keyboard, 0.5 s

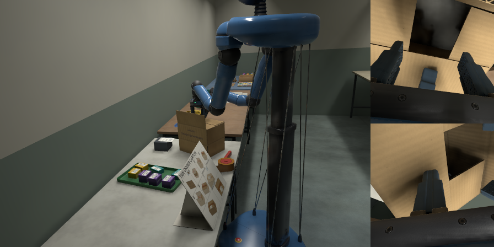R 92 612 2006, -45 84 -31, -58 -54 -61, 0. L 55 569 1946, -1 100 6, -78 -5 63, 82. Base. Camera 850, -2 30 95, 100 7 0

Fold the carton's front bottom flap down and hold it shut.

L> d10 r49 s16 i12 q29 x7
